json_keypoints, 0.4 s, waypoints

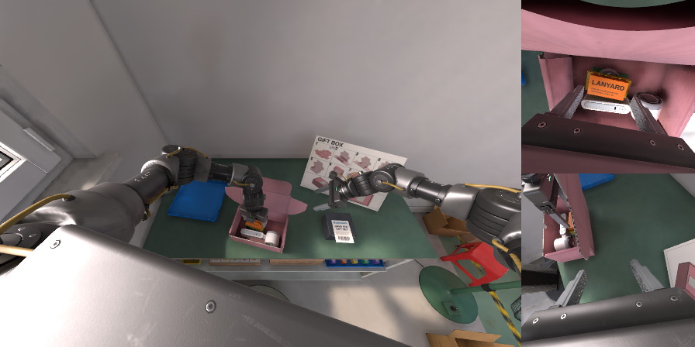R 566 -104 963, -3 62 -79, 100 4 0, 78. L 434 144 865, 0 0 -100, -10 -100 0, 84. Base. Camera 123 22 1625, 60 18 -78, 29 -96 0
{"right": {"points": [569.3, -177.8, 1057.7, 516.6, -106.0, 963.5, 614.8, -101.7, 963.0]}, "left": {"points": [433.3, 143.9, 985.3, 428.7, 91.8, 865.4, 439.0, 195.3, 865.1]}, "base": [0.0, 0.0, 0.000]}

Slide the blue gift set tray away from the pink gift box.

{"right": {"points": [568.4, -176.6, 1058.1, 516.6, -104.7, 963.4, 614.8, -101.7, 963.0]}, "left": {"points": [416.9, 170.3, 1026.1, 410.1, 144.1, 905.5, 429.1, 199.9, 906.7]}, "base": [0.0, 0.0, -0.001]}
